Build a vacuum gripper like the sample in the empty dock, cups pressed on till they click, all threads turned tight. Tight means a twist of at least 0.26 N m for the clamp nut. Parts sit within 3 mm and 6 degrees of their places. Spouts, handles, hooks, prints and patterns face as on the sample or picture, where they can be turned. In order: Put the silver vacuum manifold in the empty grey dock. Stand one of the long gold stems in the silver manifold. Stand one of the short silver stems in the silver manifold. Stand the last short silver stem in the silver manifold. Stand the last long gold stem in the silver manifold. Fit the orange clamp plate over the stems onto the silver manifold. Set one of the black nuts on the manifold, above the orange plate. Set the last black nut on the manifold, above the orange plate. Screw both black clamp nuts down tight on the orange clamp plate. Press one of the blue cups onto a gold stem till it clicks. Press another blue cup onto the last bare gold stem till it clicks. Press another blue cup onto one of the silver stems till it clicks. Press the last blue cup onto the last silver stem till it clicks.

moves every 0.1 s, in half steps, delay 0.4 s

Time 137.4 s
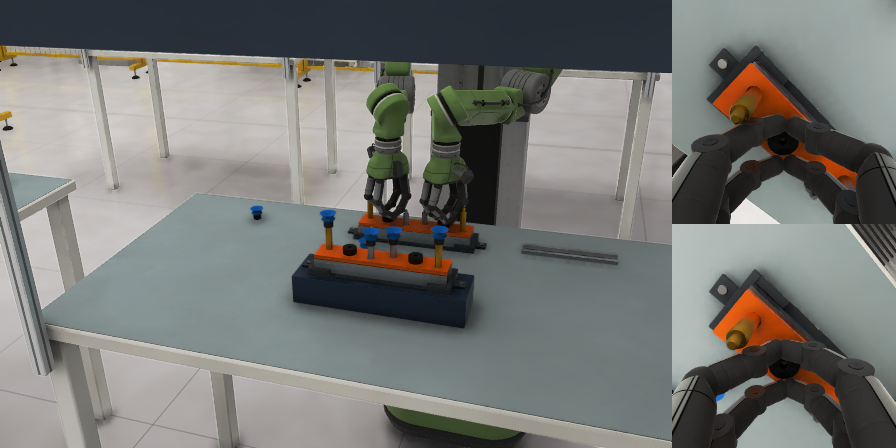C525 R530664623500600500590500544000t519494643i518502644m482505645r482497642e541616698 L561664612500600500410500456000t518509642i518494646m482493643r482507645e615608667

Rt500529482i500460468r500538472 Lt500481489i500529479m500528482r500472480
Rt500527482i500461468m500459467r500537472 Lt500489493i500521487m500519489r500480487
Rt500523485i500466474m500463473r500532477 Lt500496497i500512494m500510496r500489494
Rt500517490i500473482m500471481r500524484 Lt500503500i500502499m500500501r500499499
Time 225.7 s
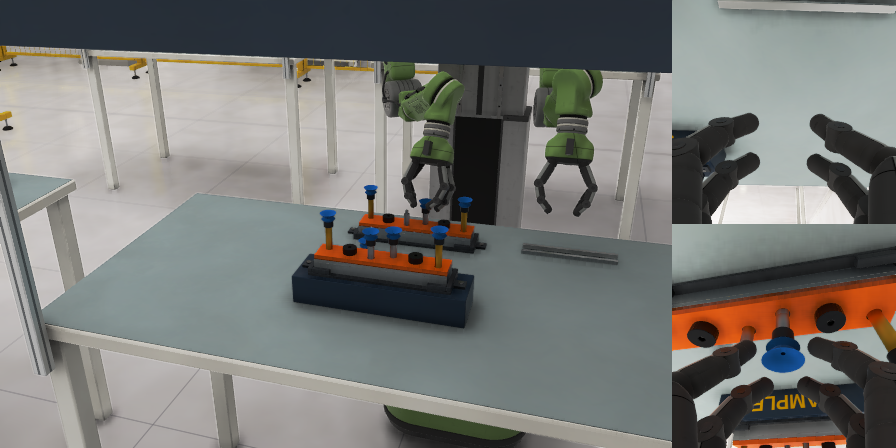C525 R550656615480589459590500456043t518469646i518528647m482522647r482480647e546622713 L614644575486591460595500468040t519528647i518472646m482472646r482528646e634619669

R497456499500502500500
R483462473500504500500
R467476443502506499500
R453490418502508499500r500500501
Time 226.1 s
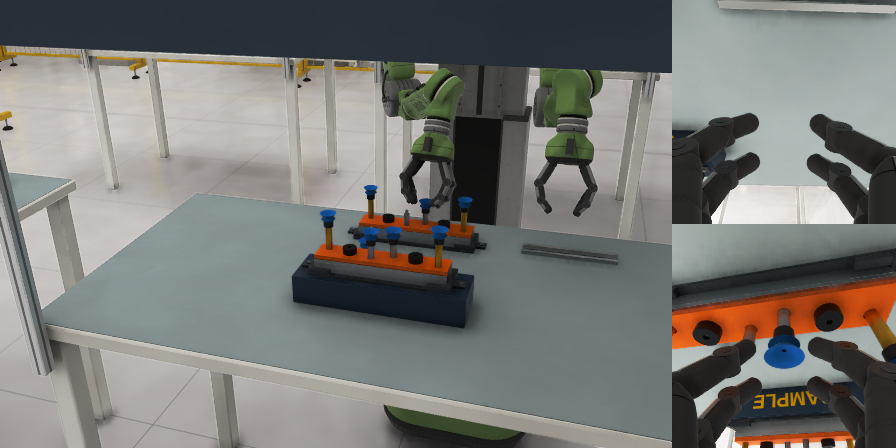C525 R550654616480589459590500456040t518471646i518527646m482527647r482473647e545622714 L614644575486591460595500468040t519528647i518472646m482472646r482528646e634619669

R441500406501510502500
R430506409500516500500
R421510424500520500500
R416514446500524500500
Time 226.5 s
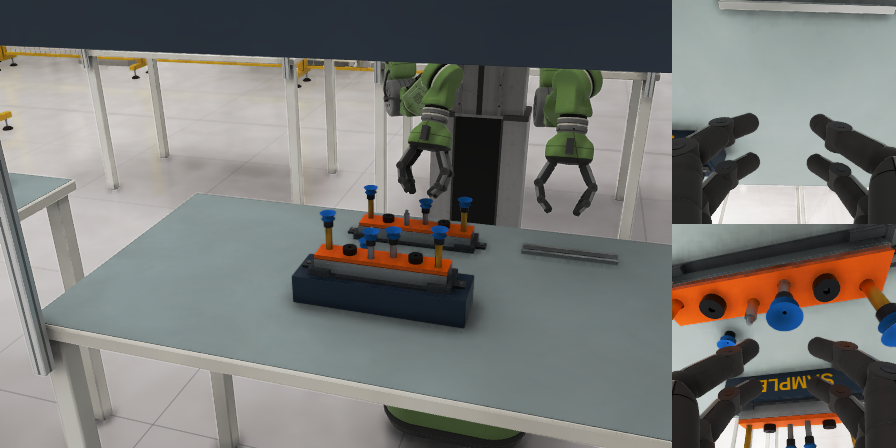C525 R547647611479589460589500453038t518473647i518527646m482527647r482473646e547620706 L614644575486591460595500468040t519528647i518472646m482472646r482528646e634619669

R419516471500526500500
R435520503500526500500
R457524535500522500500
R481528568500516500500
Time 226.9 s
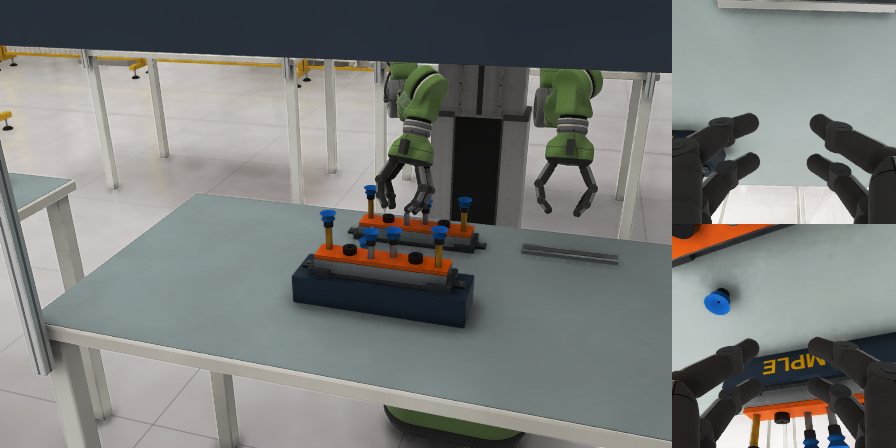C525 R533648591475590464583500444038t518473647i518527646m482527647r482473647e545615688 L614644575486591460595500468040t519528647i518472646m482472646r482528646e634619669

R497528585500512500500
R502528576500508500500
R501526555500506500500
R496522526
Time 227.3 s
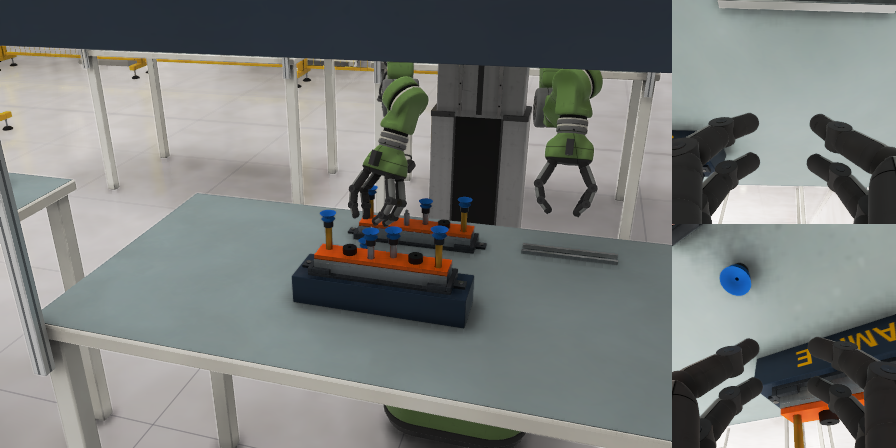C525 R518653591470590470571501430038t518473647i518527646m482527647r482473647e542614685 L614644575486591460595500468040t519528647i518472646m482472646r482528646e634619670

R496518506
R497510499
hold
hold
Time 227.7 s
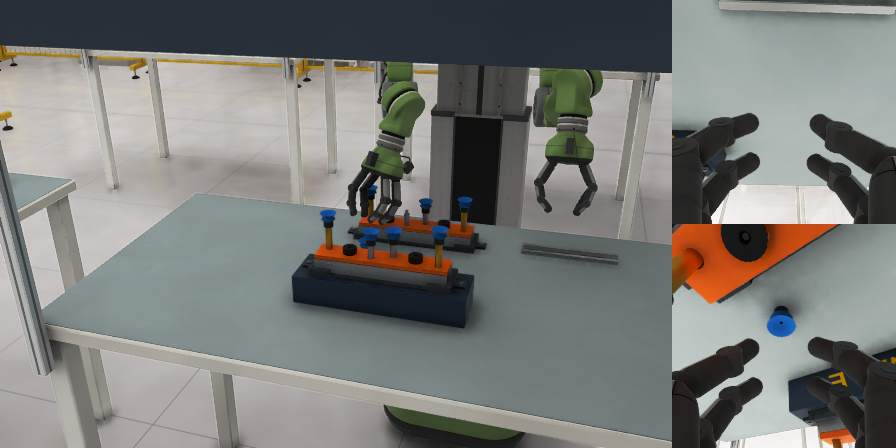C525 R518658606468590472567500425038t518473647i518527646m482527647r482473647e542620699 L615644575486591460595500468040t519528647i518472646m482472646r482528646e634619670

hold
hold
R497512495
R492528488
